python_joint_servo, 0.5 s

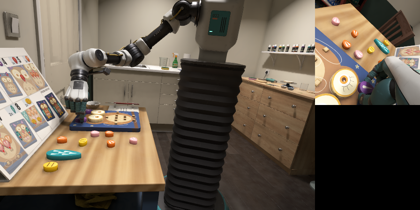R joints 10 44 79 66 -62 -40, 460 -473 34, 0 0 -100, 89 45 0, 14, tips 15 26 125, 15 65 126, 7 45 63, -11 43 56, -22 42 51. Torso joints 454. Base. Camera 1057 -88 305, -95 -16 -28, -20 98 9
arm.servo_j([0.174, 0.768, 1.377, 1.145, -1.076, -0.692])
arm.gripper.move(0.014)
arm.move_thumb(0.015, 0.026, 0.125)
arm.move_index(0.015, 0.065, 0.126)
arm.move_middle(0.007, 0.045, 0.063)
arm.move_ring(-0.011, 0.043, 0.056)
arm.move_little(-0.022, 0.042, 0.051)
torso.move(0.454)
base.move(0.000, 0.000, 0.000)

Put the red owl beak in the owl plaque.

arm.servo_j([0.160, 0.817, 1.452, 1.163, -1.101, -0.624])
arm.gripper.move(0.020)
arm.move_thumb(0.015, 0.022, 0.125)
arm.move_index(0.015, 0.072, 0.126)
arm.move_middle(0.006, 0.043, 0.072)
arm.move_ring(-0.010, 0.041, 0.060)
arm.move_little(-0.021, 0.040, 0.054)
